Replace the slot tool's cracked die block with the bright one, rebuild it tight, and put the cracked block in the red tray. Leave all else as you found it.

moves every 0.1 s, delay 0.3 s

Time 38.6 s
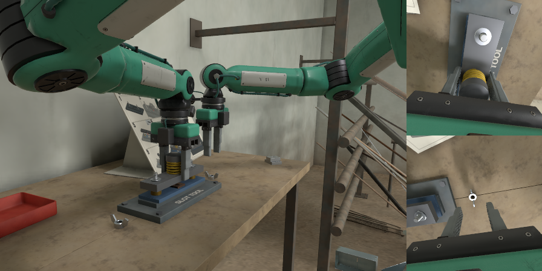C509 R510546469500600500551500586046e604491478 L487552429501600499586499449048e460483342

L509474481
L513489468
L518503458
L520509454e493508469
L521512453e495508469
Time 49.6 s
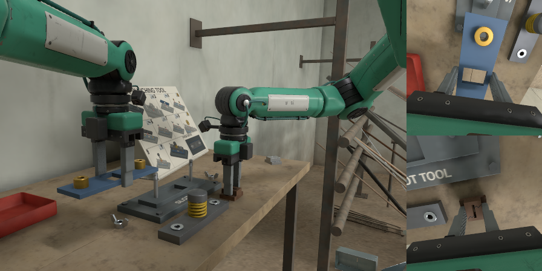C509 R521561430500600500551500586030e607504469 L462542389500600500586500449058e448474298

hold
hold
hold
R502499500
R503488501
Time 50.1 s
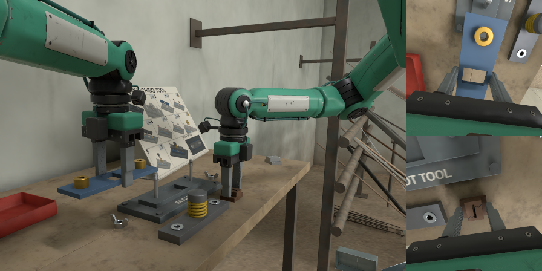C509 R521561430500600500551500586045e607504469 L463542389500600500586500449058e448474298

R504474503e501494505
R509472516500503501500
R517481531500507500500
R524490543500510500500
R526496547500511500500
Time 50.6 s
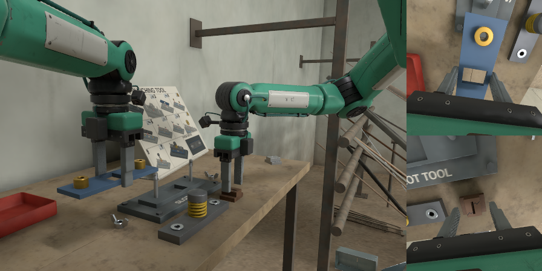C509 R522558431500600500551500586057e607503470 L463542389500600500586500449058e448474298

R527499548500512500500e536490511
R527499550500512500500e535490509
R527499549500511500500e533488508
R528499550501511500500e531486507
R528499550501511500500
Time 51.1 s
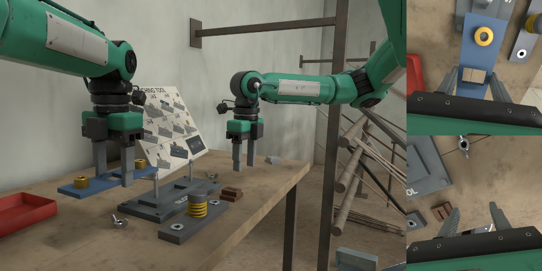C509 R531551450500600500563500578057e623497478 L463542389500600500586500449058e448474298

R527498549500512500500
R526498549500512500500
R527499549500511500500
R527499549501511500500
R526498548501511500500
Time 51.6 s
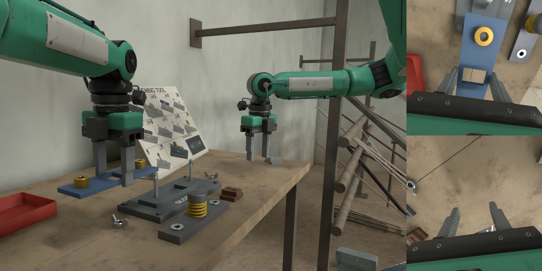C509 R546551479500600500579500561057e640489481 L463542389500600500586500449058e448474298

R526498549501512500500
R526499548500511500500
R521502538500509500500
R515505525501506500500
R509505513501503500500
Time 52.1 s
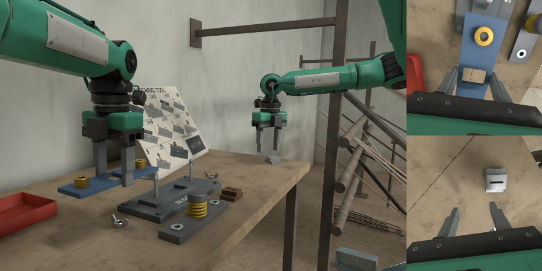C509 R559551506500600500590500543057e649483483 L463542389500600500586500449058e448474298

hold
hold
hold
hold
hold
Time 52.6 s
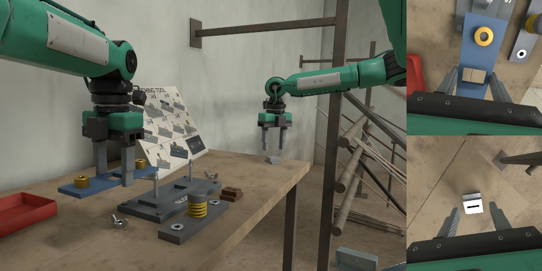C509 R566554518500600500594500534057e651481483 L463542389500600500586500449058e448474298

R500499499
R499499498
hold
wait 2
R501504495500501500500
R502509493500502500500
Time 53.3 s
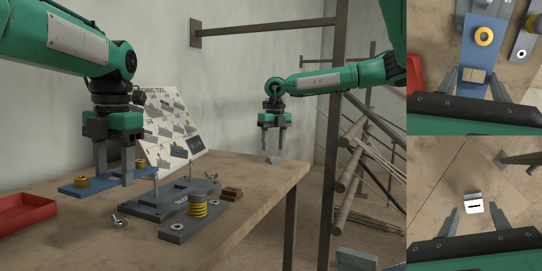C509 R565554518500600500594500534057e651481483 L463542389500600500586500449058e448474298

R502512494
R501511497
R501511499
R501510499
R501506499
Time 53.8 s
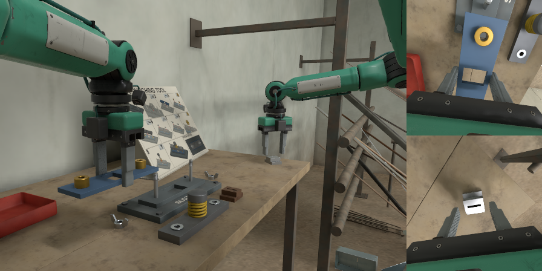C509 R566558516500600500595500532057e651483483 L463542389500600500586500449058e448474298

hold
hold
hold
R501499499500500501460
R501499499500500501460
R501499499500500500460
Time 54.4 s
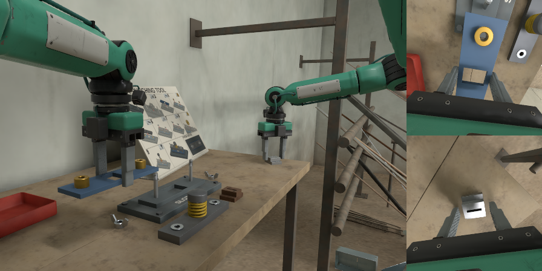C509 R566561516500600500595499532057e651484482 L463542389500600500586500449058e448474298

R501499499500500500490
R501491499500500500490
R500476499500500500490
R497461497e502491504
R494450491e500490505
R487452483500502500500
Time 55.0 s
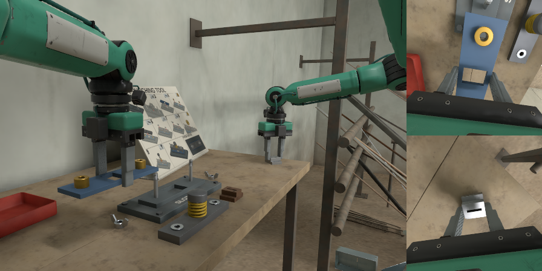C509 R566561516500600500595500532040e651484482 L463542389500600500586500449058e448474298

R479463476500506500500
R471478468499510499500
R466489463498512499500
R463496459498513499500
R463497458499513499500
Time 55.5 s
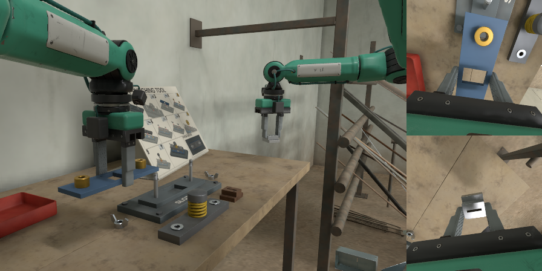C509 R560540510500600500596500529040e651479484 L463542389500600500586500449058e448474298

R462498456499512499500
R463498457499511500500
R463499458499511500500
R463498458499512500500e457517489
R463498458499512499500e456517486
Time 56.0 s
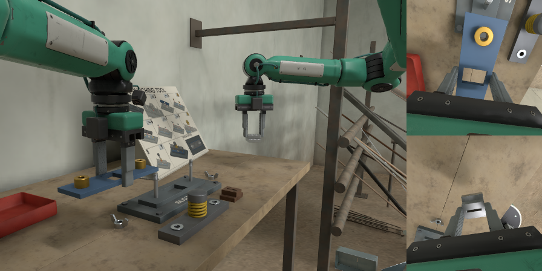C509 R541537489502600498600498506040e634486484 L463542389500600500586500449058e448474298

R463499457499512499500
R462499457499512500500
R462499458499511500500
R463498458499511500500e455503484
R463498458499512499500e455498485
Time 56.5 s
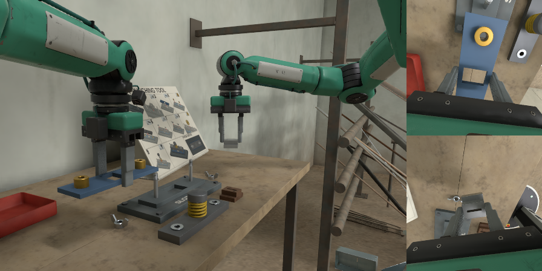C509 R521537467503600495599496485040e613495478 L463542389500600500586500449058e448473298

R463498458499512499500
R463498458499512500500
R464501460499511500500
R468506463499511500500
R477518472499508500500
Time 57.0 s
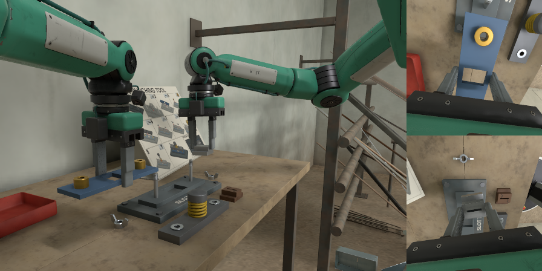C509 R501538445504600493593494464040e590496469 L463542389500600500586500449058e448474298

R489532486
R498536496e499513486
R502527500
R503514500
R502505500
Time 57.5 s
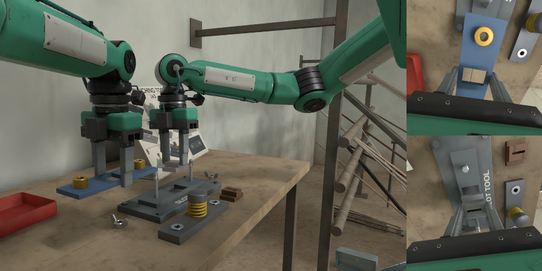C509 R486545428504600492586492450040e575499457 L462542388500600500586500449058e448474298

hold
hold
R502497500500501500500
hold
hold
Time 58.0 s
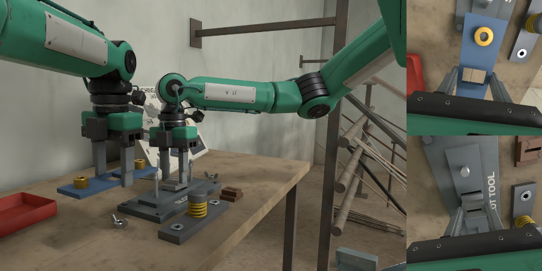C509 R486554428503600492586493450040e576502454 L462542389500600500586500449058e448473298

R501499500
R501499499501500500500
R501499499
R501500499
R501501501
R501500503
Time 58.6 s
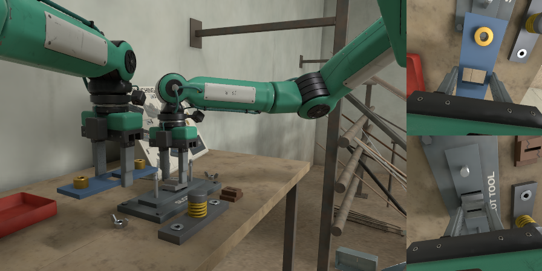C509 R486554428503600492586493449040e576502454 L462542389500600500586500449058e448473298

R500498505
R501499505
R501500503501500500500
R500502502503500501500
R500503501505500502500
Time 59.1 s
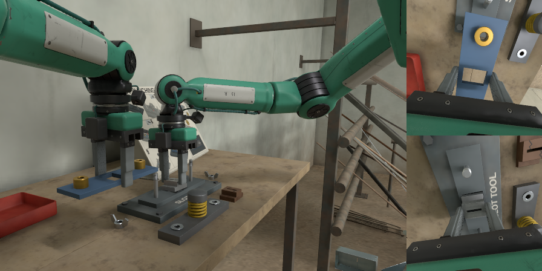C509 R486555429504600492586493449040e576502454 L463542389500600500586500449058e448473298

R500503500506500503500
R501504500506500503500
R501502500505500502500 L501497500
hold
hold
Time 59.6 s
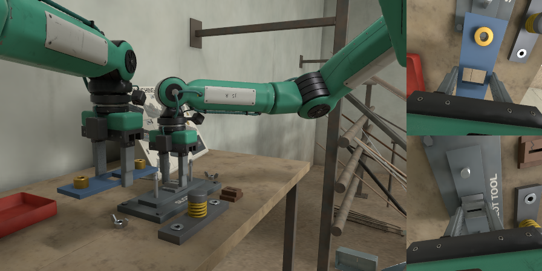C509 R486556429503600497586496449040e576502454 L463542389500600500586500449058e448473298

R500499501
hold
R501498500500500500500
hold
hold
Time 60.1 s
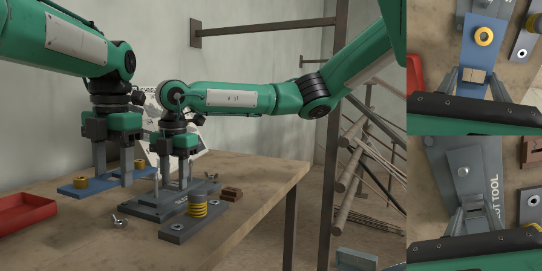C509 R486557429501600501586499449040e576502454 L462542389500600500586500449058e448473298

hold
hold
R502498500
hold
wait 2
R502499500500500500516
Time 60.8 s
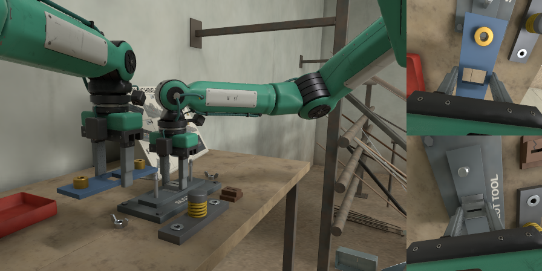C509 R486557429502600501586499449040e576502454 L462542389500600500586500449058e448473298

hold
hold
hold
R501495500
R502482503500500501500
R505473509500495501500 L504497503
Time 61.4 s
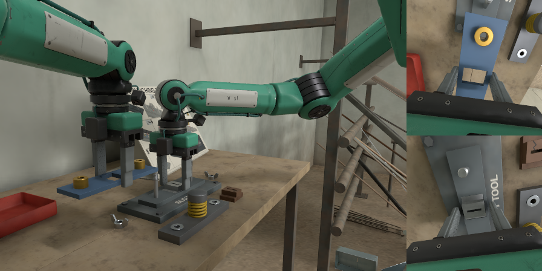C509 R487557429502600501586499449056e576502454 L462542389500600500586500449058e448473298

R513477519500479501500 L510497513
R520487529500464500500 L517497525
R525494537500456500500e524484529 L525498538
R526495540500453500500e527484528 L530499545
R527495540499452500500e527482527 L532499547
